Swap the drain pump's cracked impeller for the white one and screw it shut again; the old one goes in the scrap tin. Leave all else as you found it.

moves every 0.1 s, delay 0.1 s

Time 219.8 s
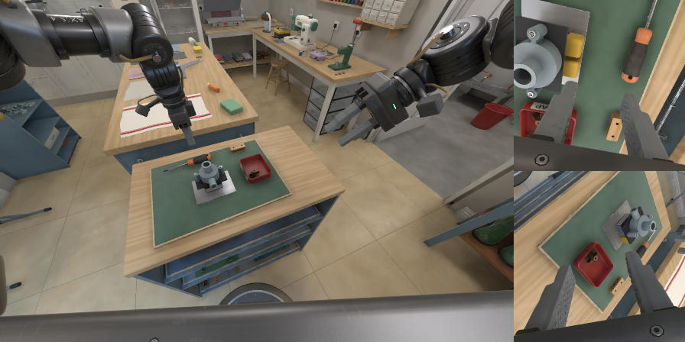C550 R543562329434575496425434496050e637520288 L442592364505600502461500592042e403511313 E498550

hold
hold
hold
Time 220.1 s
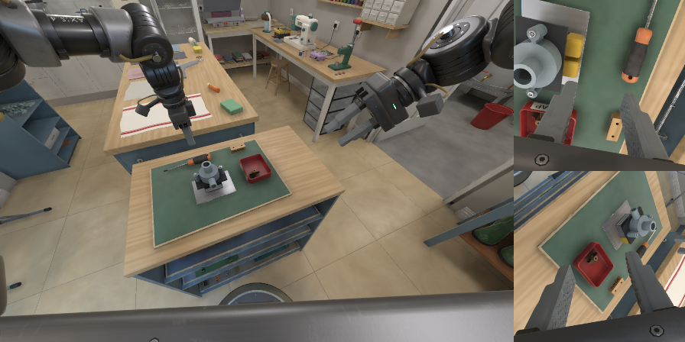C550 R543562329434575496425434496050e637520288 L442592364505600502461500592042e403511313 E498550

done
